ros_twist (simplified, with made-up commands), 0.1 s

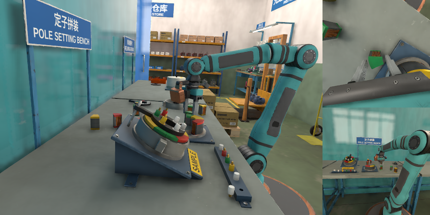R 376 178 57, 0 0 -100, -86 51 0, 51. Base. Camera 139 1194 321, 35 -91 -23, -93 -37 6

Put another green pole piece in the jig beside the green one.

twist: {linear: {x: 0.000, y: 0.000, z: 0.000}, angular: {x: 0.00, y: 0.00, z: 0.00}}
gripper: {position: 0.051}
cmd_vel: {linear: {x: 0.000, y: 0.000}, angular: {z: 0.00}}
